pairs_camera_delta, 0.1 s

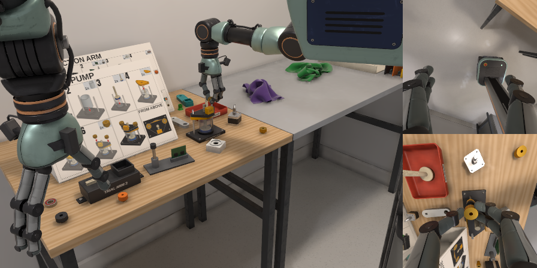R 35 -129 1286, 5 89 45, 61 33 -72, 17, tips 0 -17 145, 12 16 146, -12 17 146. L -190 108 523, 5 89 45, 45 -42 79, 126, tips 0 75 145, 12 -74 147, -12 -74 147. Base. Camera 586, -5 -89 -45

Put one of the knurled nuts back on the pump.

R: position x=+0 y=+5 z=+2 grip=-15 thumb thumb_x=+0 thumb_y=+10 thumb_z=-3 index index_x=+0 index_y=-7 index_z=-3 middle middle_x=+0 middle_y=-9 middle_z=-3 | L: position x=+0 y=+0 z=+0 | base forward=+0 left=+0 turn_left=+0.0
